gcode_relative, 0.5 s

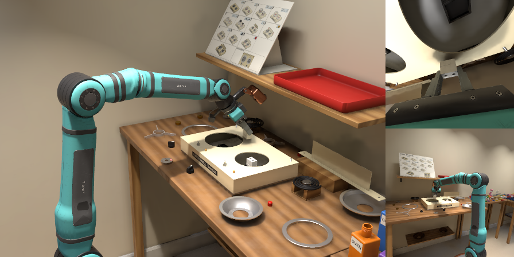R 784 -155 119, 52 -28 -81, 49 87 1, 35. Base. Camera -606 -1194 826, 67 64 -38, 69 -72 -1

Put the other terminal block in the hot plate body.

G91 G1 X-36.2 Y51.4 Z-19.1 A1.1 B-4.5 C6.6 S0.2
